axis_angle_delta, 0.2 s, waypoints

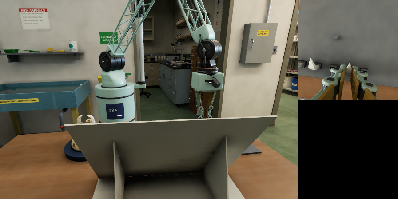R 558 465 52, 0 0 -100, -4 -100 0, 13. Camera 1265 103 399, -95 12 -29, 13 99 -2

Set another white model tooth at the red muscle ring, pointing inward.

position: 0.2 0.0 2.2; rotation: -0.10 -0.08 0.99 0.8; gripper: 0.0
